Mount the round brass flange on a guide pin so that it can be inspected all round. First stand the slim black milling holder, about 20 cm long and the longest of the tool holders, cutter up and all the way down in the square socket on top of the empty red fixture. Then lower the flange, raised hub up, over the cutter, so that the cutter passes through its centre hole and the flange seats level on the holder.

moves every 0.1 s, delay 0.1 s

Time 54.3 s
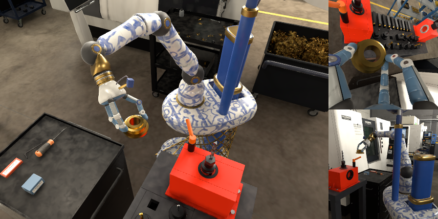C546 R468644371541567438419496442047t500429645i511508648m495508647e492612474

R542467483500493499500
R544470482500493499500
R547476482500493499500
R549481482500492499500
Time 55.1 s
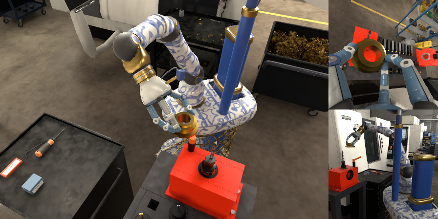C546 R510627354553568449434496425047t500429645i511508648m495508647e501611459

R540501485500493498500
R534503487500494499500
R526503491500496499500
R518502494500497499500
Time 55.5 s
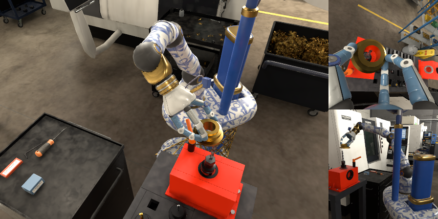C546 R524629349557567454440496420047t500429645i511508648m495508647e503612454

R508500498
hold
hold
hold
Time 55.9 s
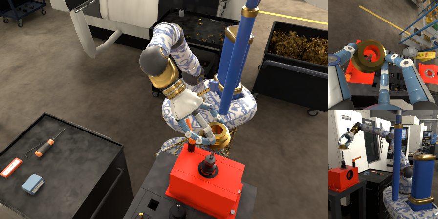C546 R527630347559567454442496419047t500429645i511508648m495508647e504613452

hold
R499498502501500499500
hold
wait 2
R503505498502500500500
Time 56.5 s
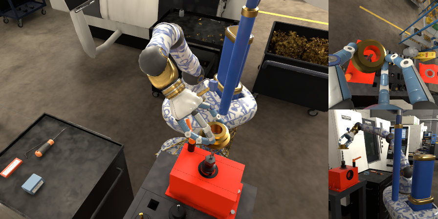C546 R527630348559567455442496419047t500429645i511508648m495508647e504613452

R505514494
R503527495500500498500
R498536501497500494500
R496539505496501493500e485499519
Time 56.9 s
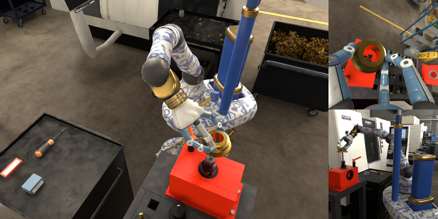C546 R529639345560566455442497419047t500429645i511508648m495508647e503613452

R496536505496501493500
R498527503497500495500
R498517503498500496500
R498508502
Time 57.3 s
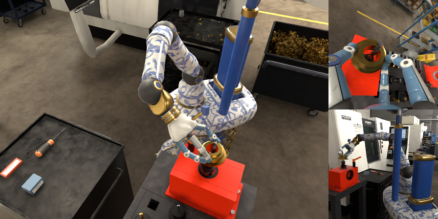C546 R528652346564559451441497419046t500429645i511508648m495508647e497614458

hold
hold
hold
R499499502
R498500501
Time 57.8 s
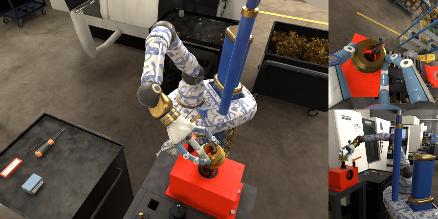C546 R528654347565558450441497419046t500429645i511508648m495508647e496614458

R498501501
R499501501
R500501501
R502501500
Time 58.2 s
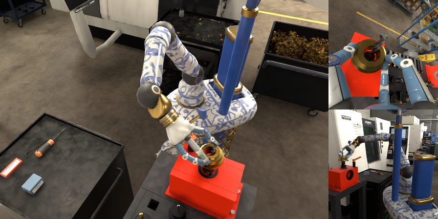C546 R527655346565558450441497419046t500429645i511508648m495508647e496614458

R503501499503499502500
R503500499505499505500
R503499499506500507500
R502500500507501508500
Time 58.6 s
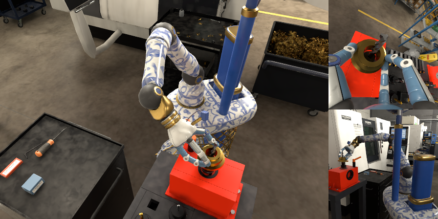C546 R528657346562563453442497419046t500429645i511508648m495508647e498614456

R501499501505501506500
hold
hold
R499506501
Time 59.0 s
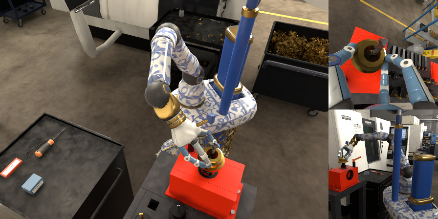C546 R528657346557570456441497419046t500429645i511508648m495508647e501614454

R500514501
R499517502501499500500
R499513502
R499506502
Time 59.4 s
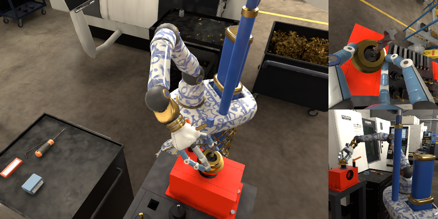C546 R528663346557570457442497419046t500429645i511508648m495508647e500614454

hold
hold
R499498501t500502501m499498500
R499498500i496489496m499499500
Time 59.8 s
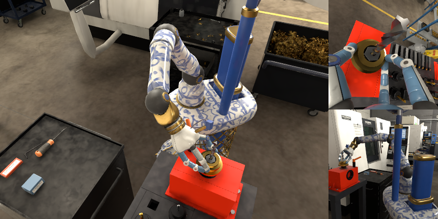C546 R528665346557570457442497419046t500429645i511508648m495508647e499614454

hold
Rt500504501i497492497m501499499
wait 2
Rt500501501i498495498
hold
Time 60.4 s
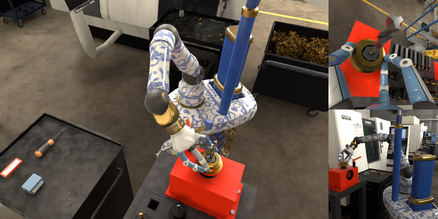C546 R528665346557570457442497419048t500425644i510505648m494507647e499615454

Rm500499500
Rt500501501
hold
Ri499496499
Rt500501501
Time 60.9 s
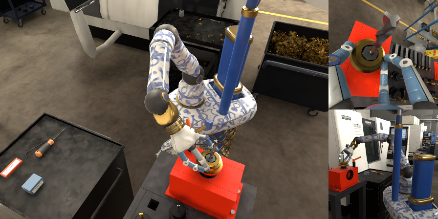C546 R528664346557570457442498419050t500422645i510504648m494506647e499615454

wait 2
R500500499t500494500
R499500499t500495500
R499500499t500495500
R498500499499501501500t500492497
